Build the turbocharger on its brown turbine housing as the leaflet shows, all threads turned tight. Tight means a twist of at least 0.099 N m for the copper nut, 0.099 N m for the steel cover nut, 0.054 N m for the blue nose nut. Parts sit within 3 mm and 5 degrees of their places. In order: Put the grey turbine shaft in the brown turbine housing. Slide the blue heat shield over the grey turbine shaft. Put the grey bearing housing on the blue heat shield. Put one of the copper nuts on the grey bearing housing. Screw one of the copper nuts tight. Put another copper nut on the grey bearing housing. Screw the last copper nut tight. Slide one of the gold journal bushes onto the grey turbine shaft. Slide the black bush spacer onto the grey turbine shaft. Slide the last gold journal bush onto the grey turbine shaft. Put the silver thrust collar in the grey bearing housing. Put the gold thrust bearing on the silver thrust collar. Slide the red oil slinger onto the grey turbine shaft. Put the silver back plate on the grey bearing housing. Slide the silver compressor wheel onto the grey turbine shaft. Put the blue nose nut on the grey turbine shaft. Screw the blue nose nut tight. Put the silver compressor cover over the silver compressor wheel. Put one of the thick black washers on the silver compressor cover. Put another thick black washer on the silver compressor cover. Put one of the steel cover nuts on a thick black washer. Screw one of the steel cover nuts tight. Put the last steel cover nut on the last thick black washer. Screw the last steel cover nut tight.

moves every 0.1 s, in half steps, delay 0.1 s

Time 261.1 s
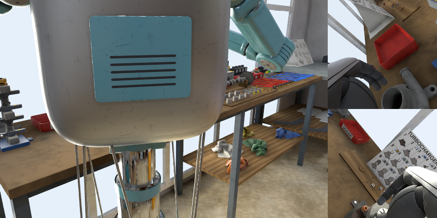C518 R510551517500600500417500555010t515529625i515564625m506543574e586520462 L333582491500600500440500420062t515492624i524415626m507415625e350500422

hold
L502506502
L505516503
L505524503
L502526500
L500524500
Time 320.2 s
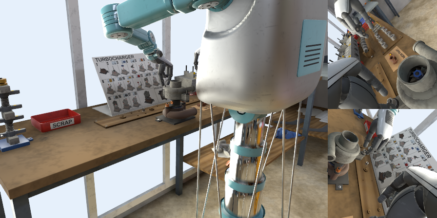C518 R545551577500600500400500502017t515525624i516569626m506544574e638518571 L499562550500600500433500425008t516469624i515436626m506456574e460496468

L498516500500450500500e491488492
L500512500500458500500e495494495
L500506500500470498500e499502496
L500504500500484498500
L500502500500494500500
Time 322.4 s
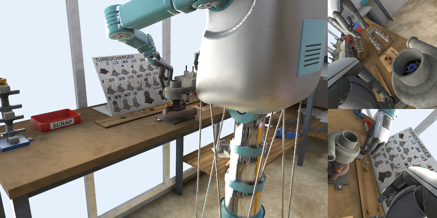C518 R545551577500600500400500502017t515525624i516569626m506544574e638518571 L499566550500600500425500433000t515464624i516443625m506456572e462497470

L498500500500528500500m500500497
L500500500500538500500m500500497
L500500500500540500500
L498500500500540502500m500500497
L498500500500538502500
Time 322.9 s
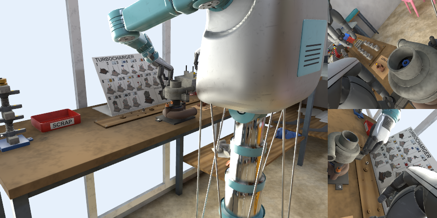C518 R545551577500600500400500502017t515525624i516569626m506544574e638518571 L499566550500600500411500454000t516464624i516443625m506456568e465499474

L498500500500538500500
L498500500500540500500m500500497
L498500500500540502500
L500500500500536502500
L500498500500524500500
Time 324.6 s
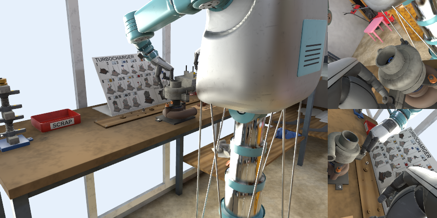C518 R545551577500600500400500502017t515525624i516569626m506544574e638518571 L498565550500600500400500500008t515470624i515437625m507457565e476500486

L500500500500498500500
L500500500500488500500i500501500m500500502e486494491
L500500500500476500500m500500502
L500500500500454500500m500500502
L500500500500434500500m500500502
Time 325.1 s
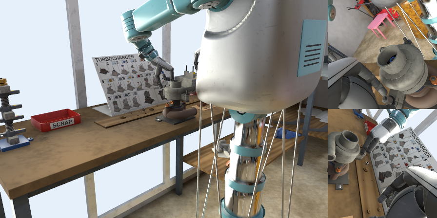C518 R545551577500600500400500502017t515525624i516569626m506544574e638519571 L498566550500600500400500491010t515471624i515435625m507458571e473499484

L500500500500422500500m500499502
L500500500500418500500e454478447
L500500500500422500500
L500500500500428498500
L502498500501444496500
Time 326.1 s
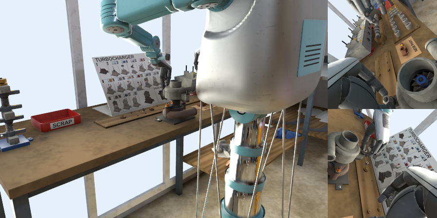C518 R545551577500600500400500502017t515525624i516569626m506544574e638518571 L499565550501600500453500412005t515468624i515439625m507457574e459492468

Lt500499500i501504500
Lt500502500i500504500
L500502500t500497499i500503499
Lt502482494i503516493m500500498
Lt503469487i505528485m500500497
Lt504464483i506533481m500500497
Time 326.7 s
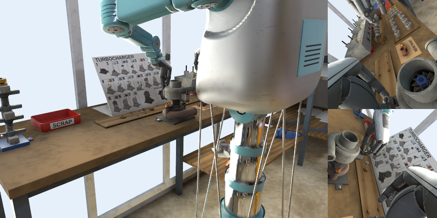C518 R545551577500600500400500502017t515525624i516569626m506544574e638518571 L499565551501600500452500412001t515466624i516443625m507456574e459492468

L500500498500512502500m500500497
L498500500500526502500i506533481m500500497
L498500500500534500500t507466483m500500497
L498500500500536500500m500500497e508508510
L498500502500538500500
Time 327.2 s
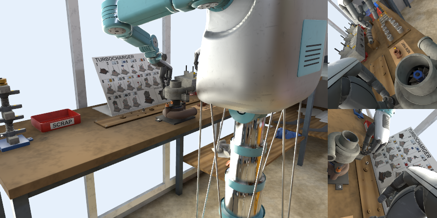C518 R545551577500600500400500502017t515525624i516569626m506544574e638518571 L499565550500600500439500420000t514464624i516443625m507456569e460494469

L498500502500538500500m500500497
L498500500500536500500
L498500500500536500500i507533481m500500497
L500500500500538500500
L500500500500538502500
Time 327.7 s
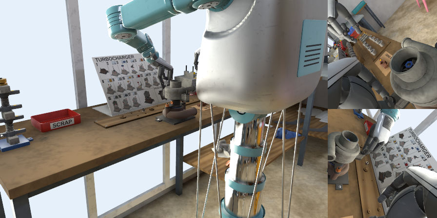C518 R545551577500600500400500502017t515525624i516569626m506544574e638519571 L499565550500600500416500445000t516464624i516443625m507456565e463497473

L500500500500536500500m500499499
L500500500500536500500
L500500500500524500500
hold
hold
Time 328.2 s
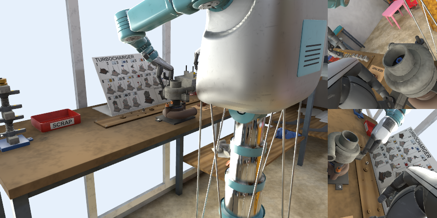C518 R545551577500600500400500502017t515525624i516569626m506544574e638518571 L499566550500600500404500474000t516464624i516443625m507455563e469499480

L498500500500510500500
L498500500500520500500
L500500500500524502500
L500500500500524502500
L498500500500516500500
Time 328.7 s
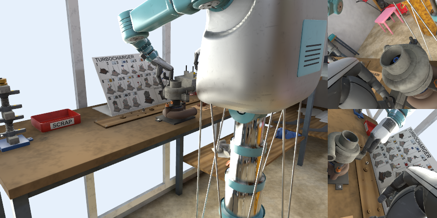C518 R545551577500600500400500502017t515525624i516569626m506544574e638518571 L499566550500600500401500488000t516464624i516443625m507455563e473499484

hold
hold
Lt503474488i505526487
Lt501491497i502509497
Lt500501500i500499500
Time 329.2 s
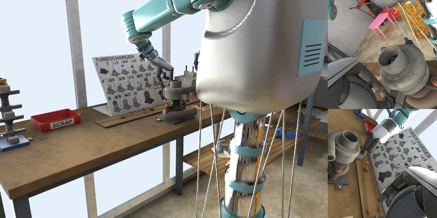C518 R545551577500600500400500502017t515525624i516569626m506544574e638518571 L499566550500600500400500493000t515464624i516443625m507455563e474499485

Lt500501500
L500500500t500502500i499499500
Lt500502500i499499500
Lt501504500i500497500
Lt500503500i500497499
Lt500502500
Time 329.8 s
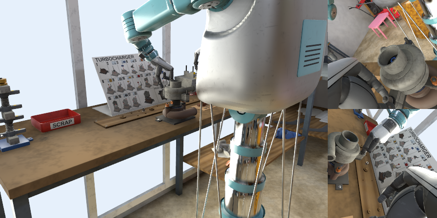C518 R545551577500600500400500502017t515525624i516569626m506544574e638518571 L499565550500600500400500493007t516469624i516439625m507455563e474499485

Lt500502500i500499500m500502503
Lm500501507
Li500499501m499500506
Lm499500504
Lm500500502
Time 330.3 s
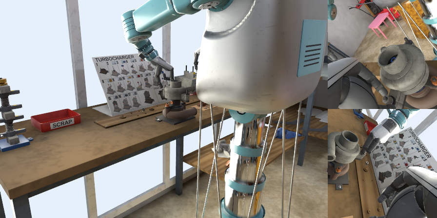C518 R545551577500600500400500502017t515525624i516569626m506544574e638518571 L499565550500600500400500493009t515471624i516436625m506456569e474499485

Lm500500502
Lm500500502
Lm500500502
Lm500500502
Lm500500502
L500500500500498500500m500500502
L500500500500488500500e488492491
L500500500500476500500
L498500500500456500500
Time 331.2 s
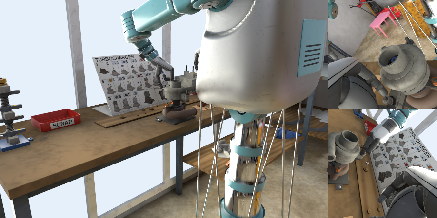C518 R545551577500600500400500502017t515525624i516569626m506544574e638518571 L499566550500600499401500489009t515471624i516436626m506457574e473499484

L498502500500436500500
L500500500502424500500
L500500500502418500500e455470451
L500498500500424500500
L500498500500432498500e479464483
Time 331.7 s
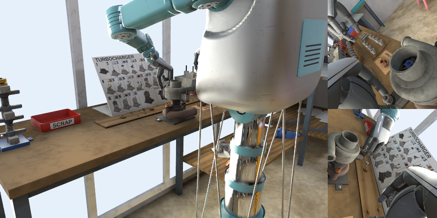C518 R544551577500600500400500502017t515525624i516569626m506544574e638518571 L498566550499600500423499436009t515471624i516436626m506457574e462496472

L502498500500446498500e487488483
L502500500500462498500i500502500
L500500500500478500500t500497501i500505500
Li500506500
L500500502500498500500t499496500i500506500
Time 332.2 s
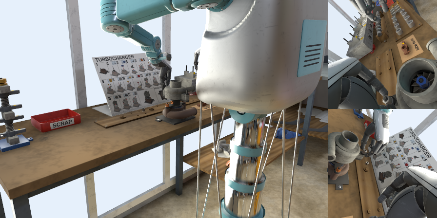C518 R545551577500600500400500502017t515525624i516569626m506544574e638519571 L499565550500600500457500410008t515471624i516438626m506457574e459492468

Lt500495500i501506500
Lt500495500i500501500
Lt500497499i500505498
Lt502483493i503519492m500500498
Lt503470486i506531484m500500497
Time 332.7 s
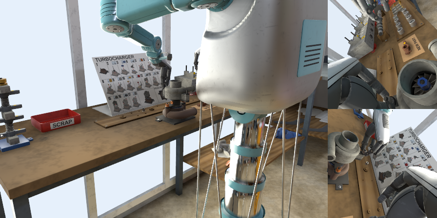C518 R545551577500600500400500502017t515525624i516569626m506544574e638519571 L499565551500600500457500409002t515466625i516442626m506457574e459492468

Lt505464482i508536479m500500497
Lm500500497
L498500498500510500500i508536479m500500497
L498500498500526500500m500500497
L498500498500534500500m500500497
L498500500500536500500
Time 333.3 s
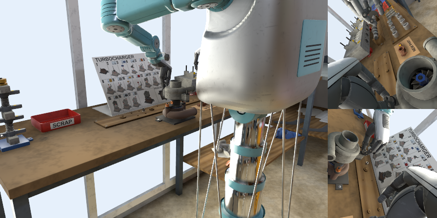C518 R545551577500600500400500502017t515525624i516569626m506544574e638519571 L498565551500600500447500415000t515465624i516444625m507456568e459492469

L498500500500538500500m500500497
L498500498500538500500
L498500498500538502500t504466482m500500497
L498500498500538502500
L498500500498538500500
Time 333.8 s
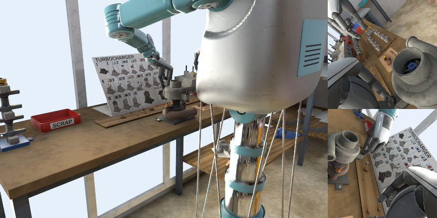C518 R545551577500600500400500502017t515525624i516569626m506544574e638519571 L498565551499600500420500441000t516464624i516443626m507456564e462497472

L498500500498538500500m500499498
L500500498500538500500
L500500498500536500500e521498527
L500500498500526500500
hold
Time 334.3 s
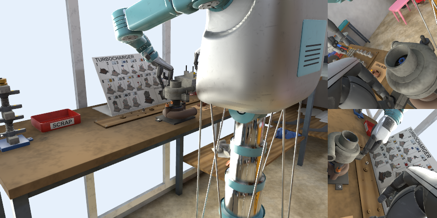C518 R545551577500600500400500502017t515525624i516569626m506544574e638518571 L499566551500600500406501467000t516464624i516443626m507455562e467499477

hold
L498500500500514502500
L498500500500526502500
L498500500500530502500
L498500500500530500500
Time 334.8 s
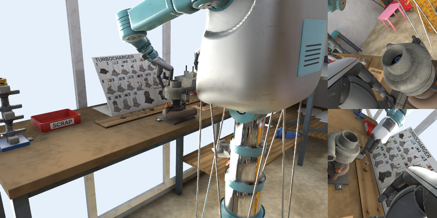C518 R545551577500600500400500502017t515525624i516569626m506544574e638518571 L499566551500600501402500481000t516464624i516443626m507455562e470499481

L498500500500520500500
hold
hold
L498500500500496502500t502474489i506529485
Lt501491497i502511496
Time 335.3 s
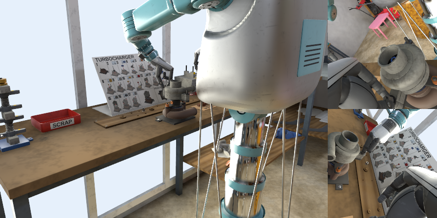C518 R545551577500600500400500502017t515525624i516569626m506544574e638518571 L499566551500600501400500493000t516464624i516443626m507455562e474499484

L498500500500496502500t500501500i500499500
L498500500500494500500t500501500i500499500
Lt500502500i500499500
Lt500502500i500499500
L500500500t500505500i499495499m500500502
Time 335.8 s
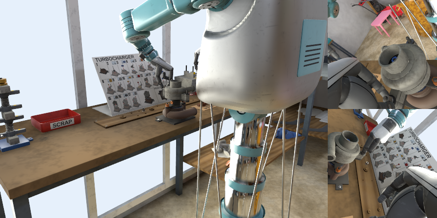C518 R545551577500600500400500502017t515525624i516569626m506544574e638518571 L498565550500600501401500489004t516467624i516439626m507455562e472499483

Lt500504500i499495499
Lm500500505
Li500499500m500503506
L502500500500498500500m500501507
L502500500500490500500
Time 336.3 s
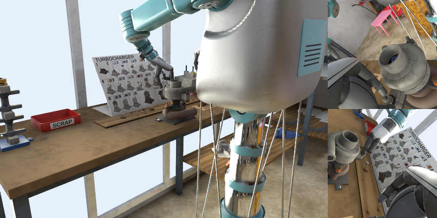C518 R545551577500600500400500502017t515525624i516569626m506544574e638518571 L498566550500600501401500489009t516470624i515435625m507457568e472499483

L500500500500476500500m499499504
L498500500500454500500e463494463
L498500500500434500500m500500502
L498500498500422500500
L500500498500418500500m500500501
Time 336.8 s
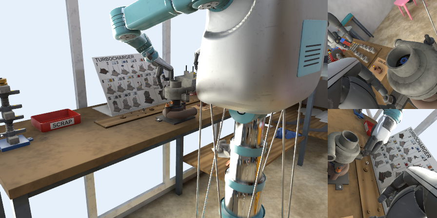C518 R545551577500600500400500502017t515525624i516569626m506544574e638519571 L498566550499600500413499451010t516471624i515435625m506457573e465498476

L502498500500424500500e473458476
L502498500500432498500
L502498500501446496500e490486490
L502500500500460498500t500501501i500501500
L500500500500476500500t499497501i500505500
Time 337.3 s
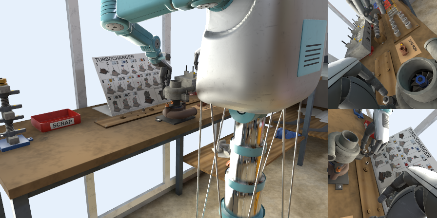C518 R545551577500600500400500502017t515525624i516569626m506544574e638518571 L499565550500600500456500410010t516471624i515435625m506457574e459490469

L500500502500490500500
Lt500495500i501506500
Lt500494500i501506500
Lt500494500i501506500
Lt501492497i501508497
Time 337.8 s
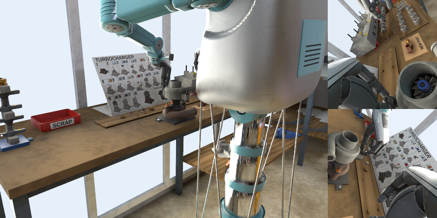C518 R545551577500600500400500502017t515525624i516569626m506544574e638518571 L499565550500600500462500407002t515466625i516442626m506457574e459491468

Lt503478491i504521490m500500497
Lt504466483i506533481
L500500498500510500500t504464481i505535479m500500497
L502498498500524500500m500500497
L500498500500534500500t506465481i505535479m500500497
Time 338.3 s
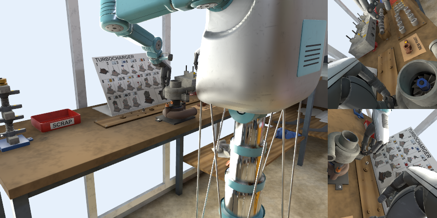C518 R545551577500600500400500502017t515525624i516569626m506544574e638518571 L499566550500600500458500409000t514464624i517443625m506457571e459491468

L498498500500536500500m500500497
L498498500500536500500i507535480m500500497
L500498500500538500500
L500498500500538500500t503465482m500500497
L500498500500538500500
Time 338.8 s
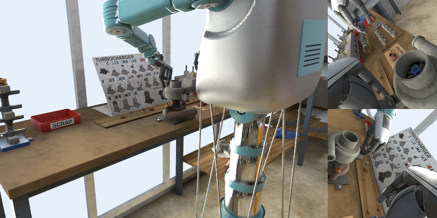C518 R545551577500600500400500502017t515525624i516569626m506544574e638518571 L498566550500600500431500428000t518464624i516443625m506456567e460493470

L502500498500538500500
L502500498500538500500t500466482i508536478m500499498
L500498498500538500500
L500498498500538502500
L503498497498528502500
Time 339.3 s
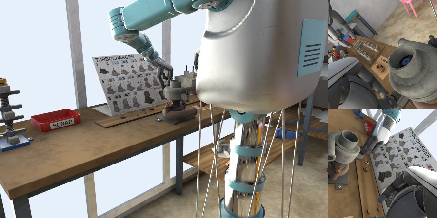C518 R544551577500600500400500502017t515525624i516569626m506544574e638518571 L498566551501600500410501456000t521463624i516443625m506455564e465498475

L501498496t497466483i508536479
hold
hold
L501498496500486500500t497475489i505527487e488490489
L501500496500470502500t499493497i502508497
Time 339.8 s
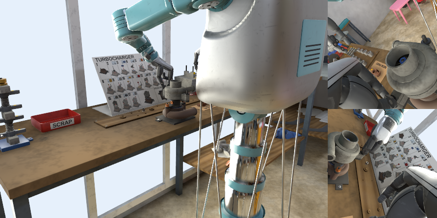C518 R544551577500600500400500502017t515525624i516569626m506544574e638518571 L498566551500600500407500462000t521464624i516443625m506455563e467499477

L501500496500464502500t500501500i500499500
L501500496500464500500t501501500i500499500
L500500498500476500500t501501500i499499500
Lt501502500i500498500
Lt499505500i499495500m500500502
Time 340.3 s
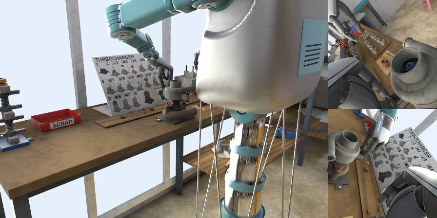C518 R545551577500600500400500502017t515525624i516569626m506544574e638518571 L499565550500600500420500440003t521466624i516440626m506455563e463496472

Lt497505500i500495499
Lt496503500i500497499m500501507
Lt496501500i500499500m500500505
L500500500500498500500t497500500m500500503
L500498500500488500500m500500502
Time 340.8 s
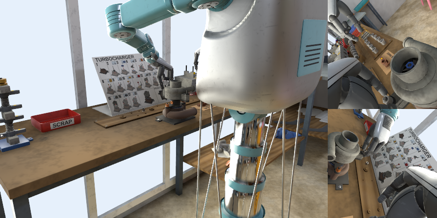C518 R545551577500600500400500502017t515525624i516569626m506544574e638518571 L499566550500600500420500440010t517471624i516435625m506456569e462496472

L498498500500476500500m500500502
L498500500500470500500
L498500498502470500500m500500502e487476493
L500500498502482500500m500500502
L500500500500494500500m500500502
